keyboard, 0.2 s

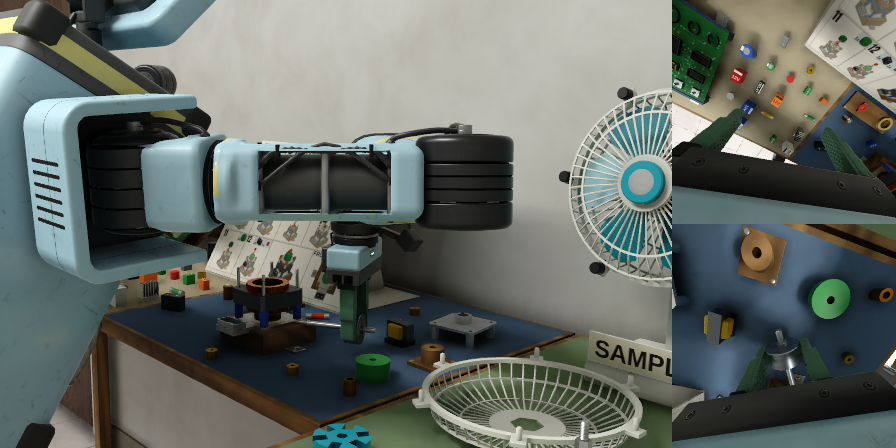R 30 327 1061, 0 100 0, -32 0 -95, 43. L -339 200 1467, 0 100 0, 88 0 -48, 110. Base. Camera 371, 0 17 99, 100 -1 0

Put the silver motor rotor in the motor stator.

R> d4 r3 s5 e18 x10
